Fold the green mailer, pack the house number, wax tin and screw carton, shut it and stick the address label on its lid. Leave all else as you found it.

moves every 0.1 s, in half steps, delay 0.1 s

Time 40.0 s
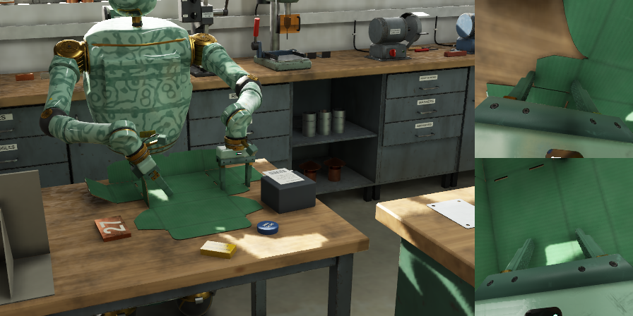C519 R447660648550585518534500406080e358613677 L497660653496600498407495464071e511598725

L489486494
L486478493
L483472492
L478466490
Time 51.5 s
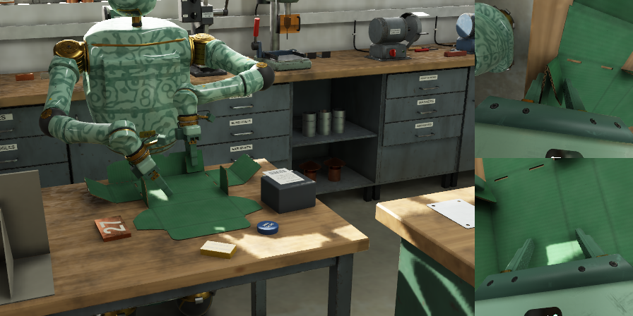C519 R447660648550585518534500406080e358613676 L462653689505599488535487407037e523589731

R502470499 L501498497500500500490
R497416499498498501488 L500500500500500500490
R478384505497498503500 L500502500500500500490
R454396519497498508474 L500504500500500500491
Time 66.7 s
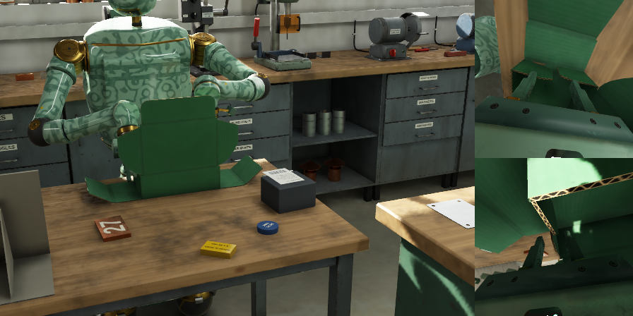C519 R426648645521580444594500535038e345623685 L478643672500600499532499405064e519598731

R422446493531494497489
R409468469542492496500
R402482454548492494489
R401494446548494494500e435460503
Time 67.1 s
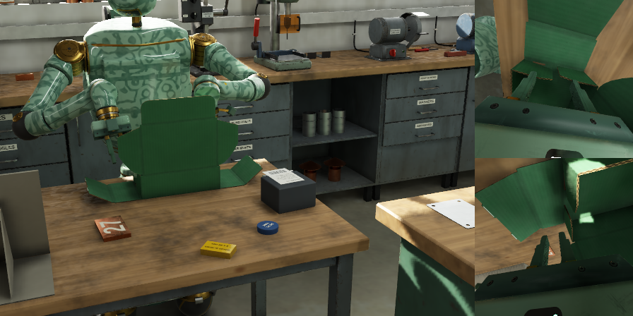C519 R411636646525589462592490537020e332615682 L478643672500600499532499405064e519598731

R404508447543494494491e453472508
R413538458531496497500e465492514
R426560468518498501500e474508520
R457544482508500503500e487510515
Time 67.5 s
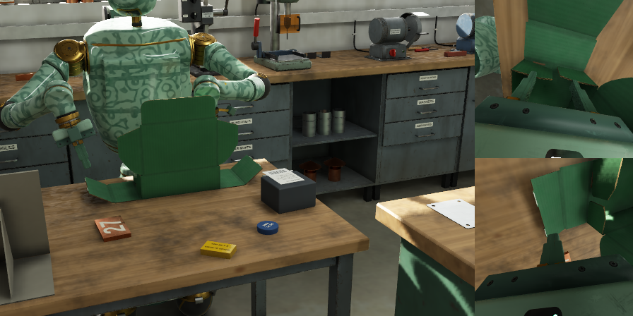C519 R390639636530595492590474535000e321610684 L478643672500600499532499405064e519598731

R486516493
hold
hold
hold
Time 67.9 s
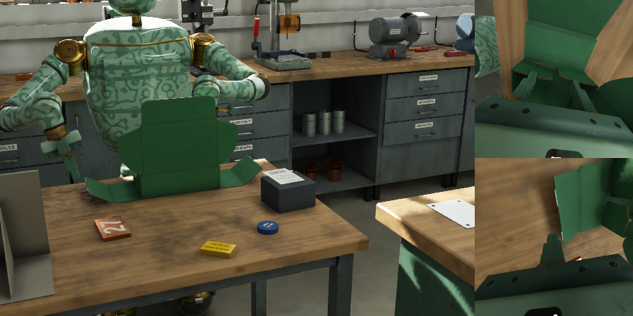C519 R384645634529595495590474534000e319611686 L478643672500600499532499405064e519598731

hold
R503500497
R505502496
hold
hold
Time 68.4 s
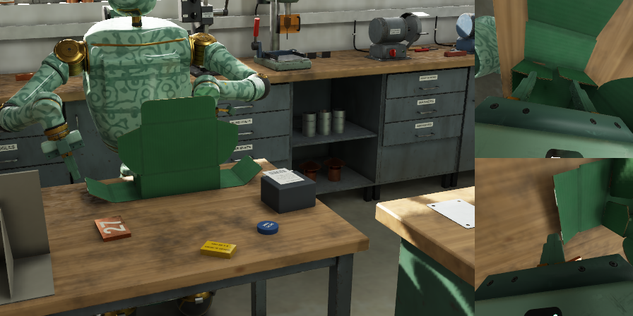C519 R384645633529596495590474534000e320611686 L478643672500600499532499405064e519598731

R501500497
hold
R501512497 L503518501
R497542499 L503520501
R503560501 L502520504503500501496
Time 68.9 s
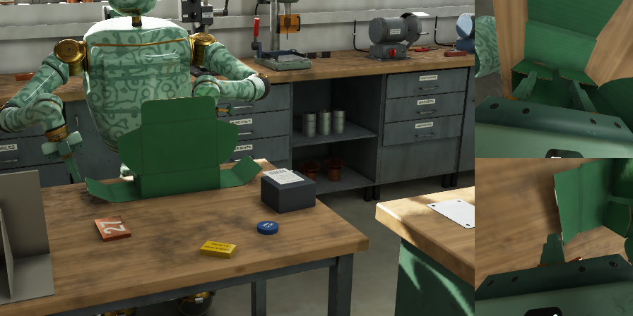C519 R385647633529596495590474535000e320611686 L478643672500600499532499405064e519598731

R518554505501500497500 L502522504
R530532508501500497500
R528498509 L502520504
R526476508
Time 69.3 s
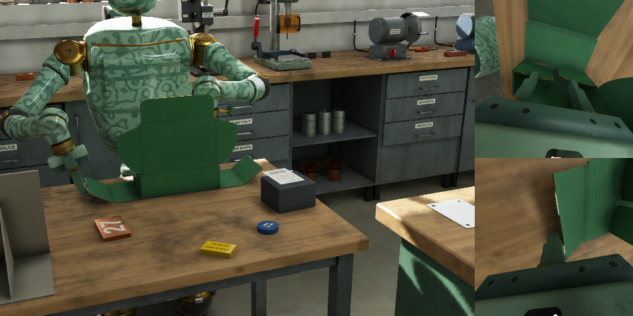C519 R388656635530595496590473534000e322617688 L478643672500600499532499405059e519598731

R528472509498500496500
R535478510490500493500
R543486512475500489500
R541502512466500487500
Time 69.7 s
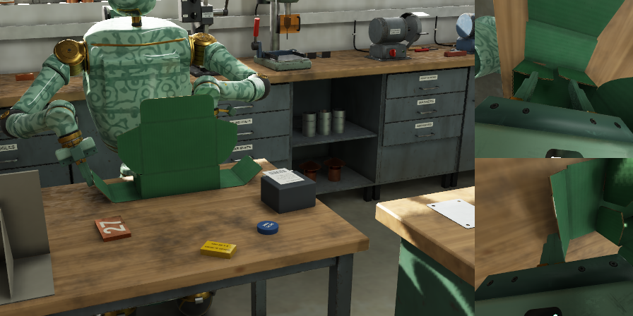C519 R395650637533594490589472536000e323616687 L478643672500600499532499405059e519598731

R531528510466500487500e493552552
R522534505473498488500
R525520511489494490500
R534502517502492490500
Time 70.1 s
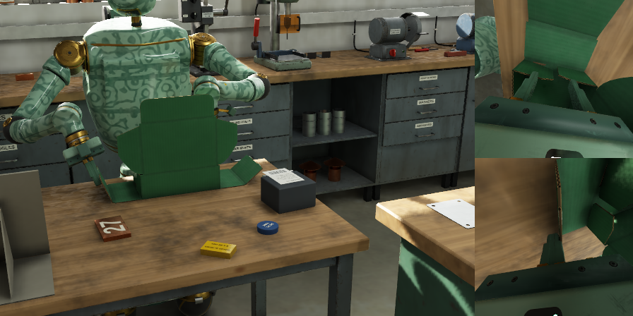C519 R400653639542586471586472543000e321624696 L478643672500600499532499405059e519598731

R535460509505492487500
R541454512505492487500
R549458515504494489500
R554466517
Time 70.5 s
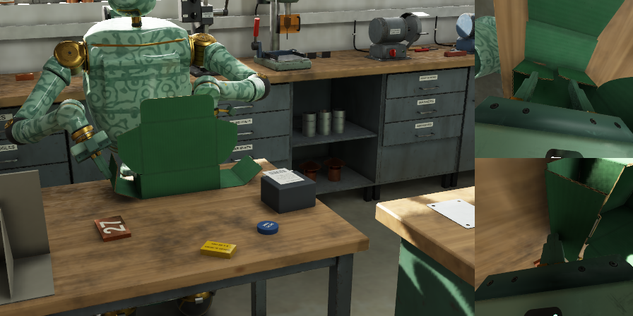C519 R408646641551582475581464546000e323624694 L478643672500600499532499405059e519598731

R556472517e540504482
R548480514501498497534
R533492505503496492500
R524502500504496489528
